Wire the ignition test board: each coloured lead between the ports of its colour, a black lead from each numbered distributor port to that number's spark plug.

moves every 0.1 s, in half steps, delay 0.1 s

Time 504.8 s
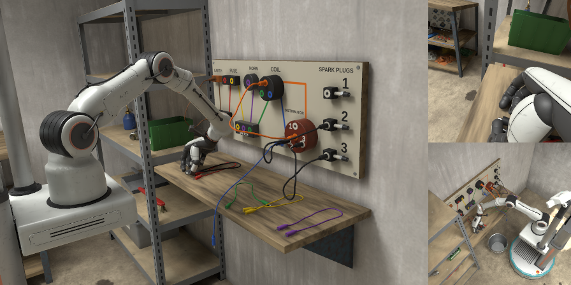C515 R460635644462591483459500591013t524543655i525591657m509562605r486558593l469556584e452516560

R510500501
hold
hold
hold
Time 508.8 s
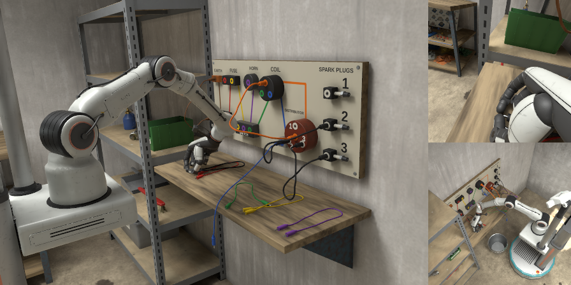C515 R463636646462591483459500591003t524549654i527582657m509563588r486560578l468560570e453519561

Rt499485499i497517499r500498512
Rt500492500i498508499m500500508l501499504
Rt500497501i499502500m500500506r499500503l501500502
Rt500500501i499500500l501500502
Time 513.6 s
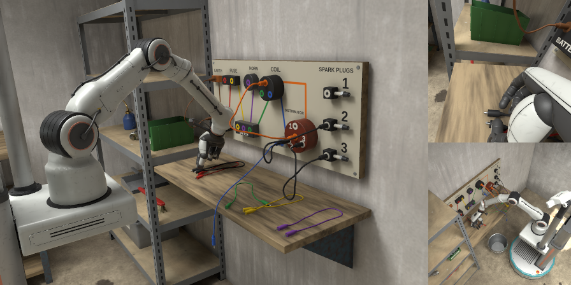C515 R474629647466594494489502599012t524543654i525591656m508562605r486557594l470555585e451506554

R501498506498466498500
R501498506498466498500
R501498506498466498500
R503498506499466496500
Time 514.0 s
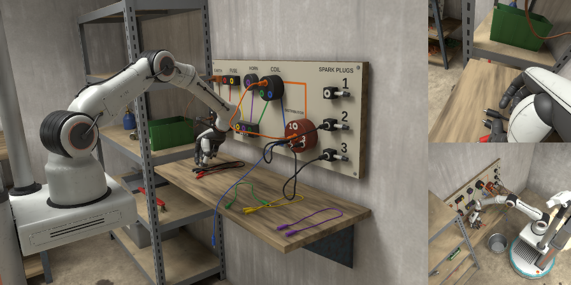C515 R474629649471594484464505593013t524542654i525591657m509562606r486557594l470555585e453514558

R503498506499470496500
R505498507498474498500
R507500509498484500500
R509500511
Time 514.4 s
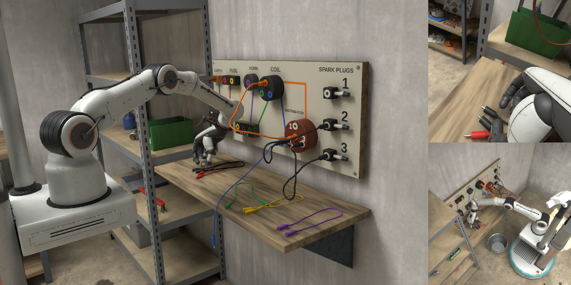C515 R476629650478595477445507583013t524542654i525591657m509562606r486557594l470555585e454525563

R503498506500498500500
hold
hold
hold
hold
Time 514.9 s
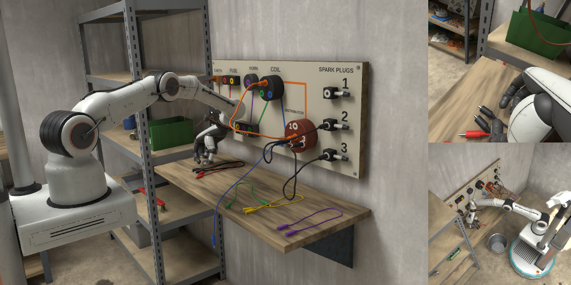C515 R477629652478595477443507582013t524542654i525591657m509562606r486557594l470555585e455531564

hold
hold
R497498494
hold
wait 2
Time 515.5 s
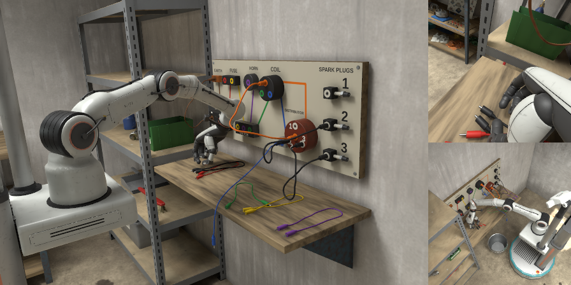C515 R477629652478595477443507582013t524542654i525591657m509562606r486557594l470555585e455530564

R497500496
R491500495500496500500
R489502494
R487502492500496500500
R487502492500494500500
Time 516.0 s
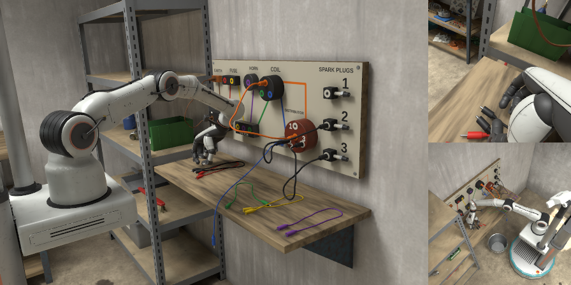C515 R476630652478595476442507581013t524542654i525591657m509562606r486557594l470555585e454530565

R487502492502494500500
R489504492500496500500
R491504493500496500500
R491506495500496500500
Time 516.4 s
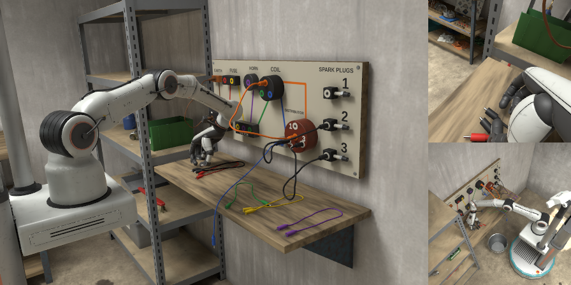C515 R474631651479595476439507579013t524542654i525591657m509562606r486557594l470555585e453530565

R491506495500496500500
R491508493500496500500
R493508493
R495510493
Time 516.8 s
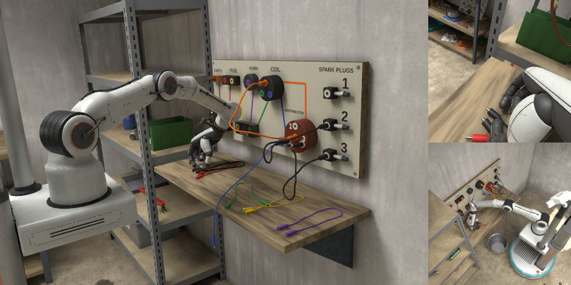C515 R472632650480595475436507577013t524542654i525591657m509562606r486557594l470555585e453530565

R497510496
R497498496
Rt500499502
hold
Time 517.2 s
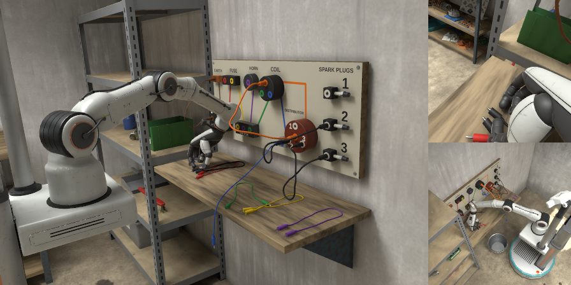C515 R472633650480595474436508577012t524543654i525591657m509562606r486557594l470555585e453531566

R499498496
hold
Rt500499500
hold
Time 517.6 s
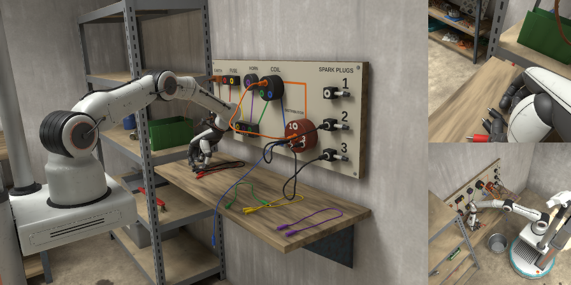C515 R472633650480595475436507577012t524543655i525591657m509562606r486557594l470555585e453530566

R499496496
R499484496
R499478496
R499484496
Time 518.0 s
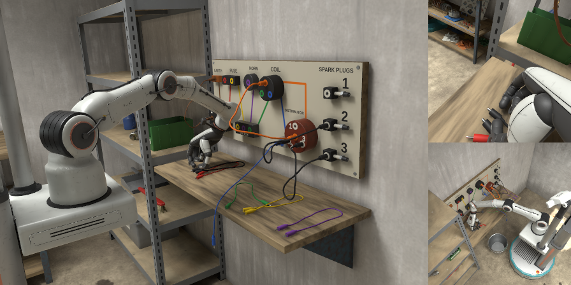C515 R472631650480595475436507577013t524542655i525591657m509562606r486557594l470555585e453529565

hold
hold
hold
R499500496502506502500
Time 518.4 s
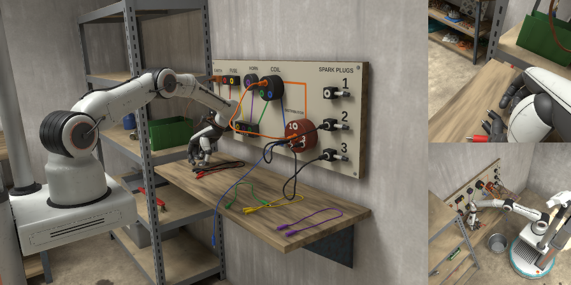C515 R472630650480595475436507577013t524542655i525591657m509562606r486557594l470555585e453528565

R498500498504514503500
R500500498506518503500
R502500498506520503500
R503504496504520503500
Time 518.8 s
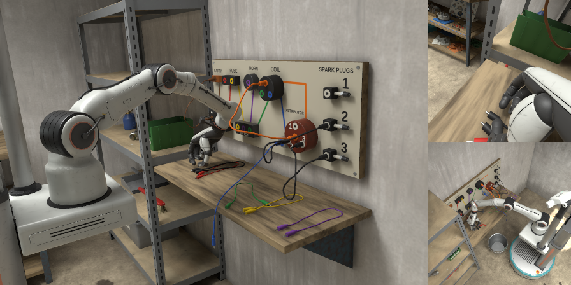C515 R472630650476595479444504583013t524542655i525591657m509562606r486557594l470555585e453525564

R501504494504518501500
R499504494506520501500
R499502494506520503500
R497504494504514503500
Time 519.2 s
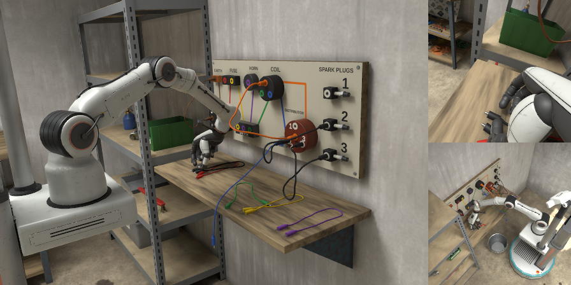C515 R472631650472595486457501590013t524542655i525591657m509562606r486557594l470555585e453519561

R497508496
R496508497
R497512496
R499498496
